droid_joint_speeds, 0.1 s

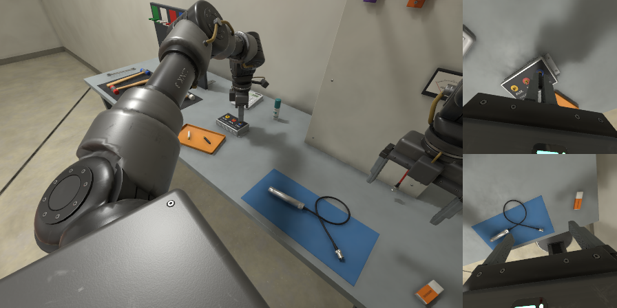R joints 129 -17 -127 76 -49 47 -172, 523 71 193, 0 0 -100, 0 -100 0, 110. L joints -67 137 18 54 -49 44 70, 567 630 62, 0 0 -100, -61 -79 0, 7. Torso joints 604. Camera 100 67 545, 44 59 -68, 80 -60 0

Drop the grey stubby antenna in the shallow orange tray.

[0.01, 0.00, 0.01, 0.00, 0.00, 0.01, 0.00, 0.00, 0.02, -0.02, 0.09, -0.01, -0.13, -0.05, 2.06, 1.00, -0.006]
